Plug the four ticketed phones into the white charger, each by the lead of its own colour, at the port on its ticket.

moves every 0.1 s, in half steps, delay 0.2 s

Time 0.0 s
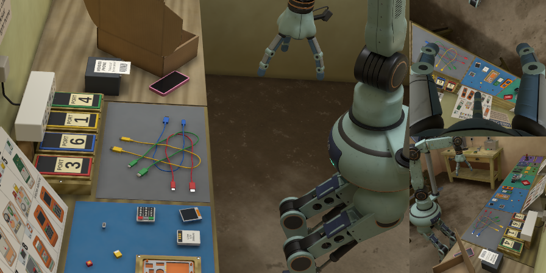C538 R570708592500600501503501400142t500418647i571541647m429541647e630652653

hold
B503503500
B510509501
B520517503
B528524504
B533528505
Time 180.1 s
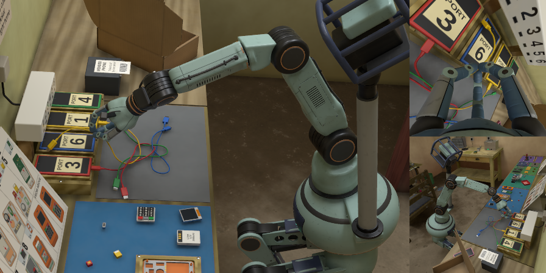C538 R452786612433573515484466593003t500491647i509504646m491506646e573718628

R539522487
R537522487500502498500
R537522489500502498500
R535522487
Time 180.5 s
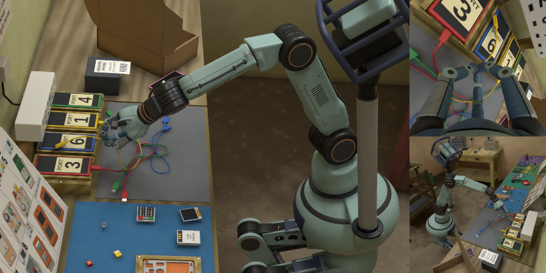C538 R460791609435574517486466593003t500491647i509504646m491506647e577715628

R533520489
R525516492
R516510495
R506506498
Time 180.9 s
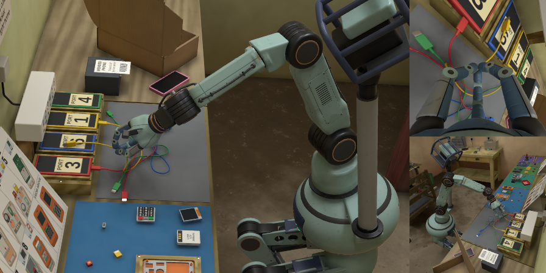C538 R468795606435574518487466593003t500492647i509504646m490506647e581713628

hold
R500500500
hold
hold
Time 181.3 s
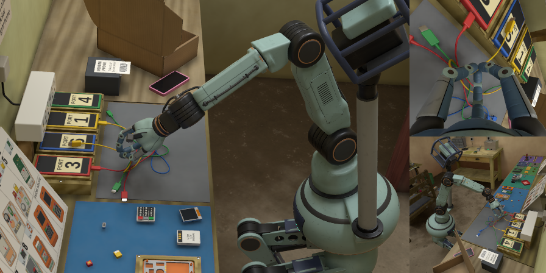C538 R470797606435574518487466593003t500492647i509504646m490506647e582713628

R492502499
R484502497500500498500
R474504496
R468504497498500498500
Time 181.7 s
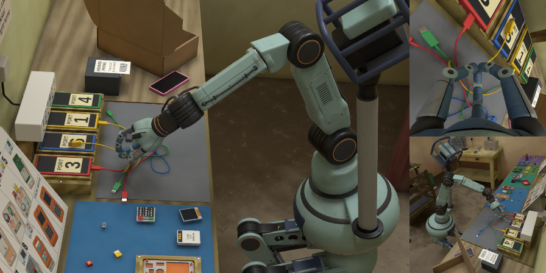C538 R469797605436575518487466593003t500492647i509504646m490506647e581713628

R463506495498500498500
R465504495500500498500
R471504494500500498500
R480502496m501499500
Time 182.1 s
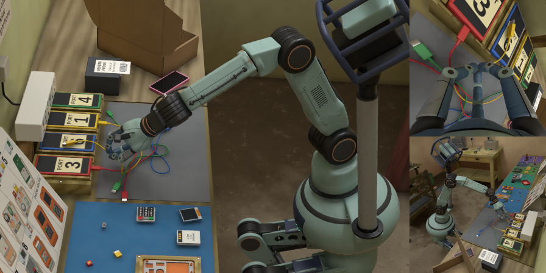C538 R462798605437576517486468594004t500492647i509504646m490506647e576717626

R490502499t500498500i502502500m499501500
R498500500500500500500t500492500i506504501m495503500
Rt500489500i509505501m492504500
Rt500490500i507504500m493504500
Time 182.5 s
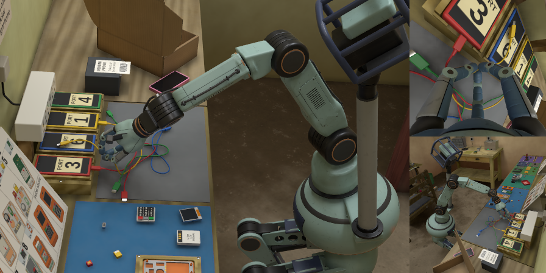C538 R458798604438576517486468594006t500490647i509505646m489506647e572719625

hold
Rt500498500
Ri501501500
hold
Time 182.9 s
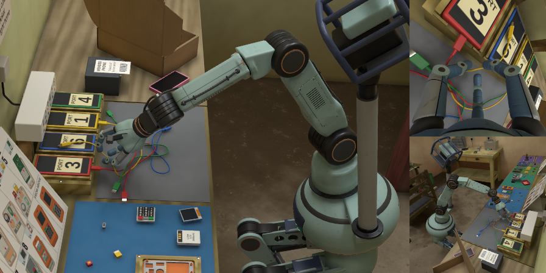C538 R458798604438577517486468594024t500479647i517510646m482510647e572719625

R500494500
R500488500
R500478500
R500472500
R504470500
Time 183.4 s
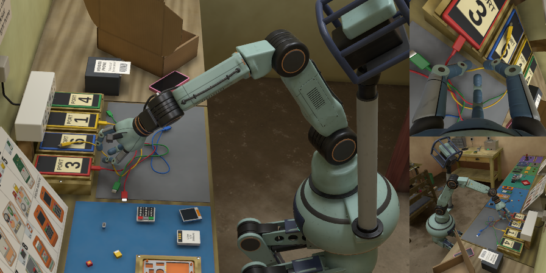C538 R458797604438577517486468594025t500479647i518510646m482510647e572719625

R508474497
R508484497
hold
R500500500
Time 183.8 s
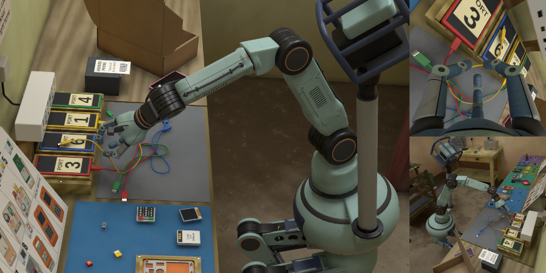C538 R459791604438576517486468594026t500479647i518510646m482510647e574717625

hold
Rt500494500i505503500m495503500
R504496504498502498500i506503500
R513490509496504498500
R524484518490512495500
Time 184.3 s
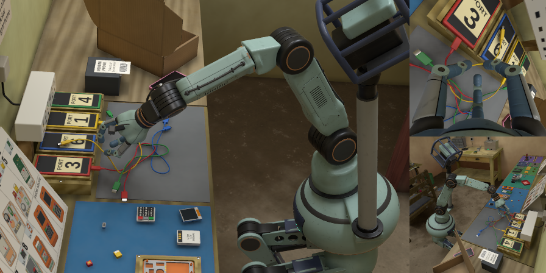C538 R460790604438576517486468594028t500478647i519511646m481511647e575717626

R533482529483520491500m499501500
R538482541475530486500
R540486551470538482500
R541490555468544481500
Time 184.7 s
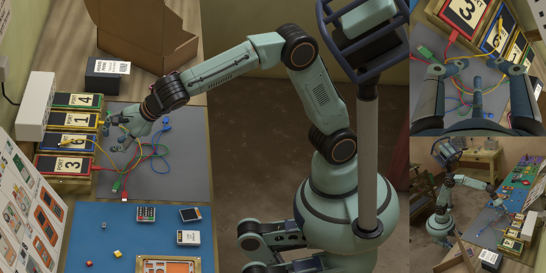C538 R464788608442580516493476597038t500473647i523513646m477513647e579715628

R539496557468548481500
R537500557472548480500
R535504557474548480500
R535506559476550480500
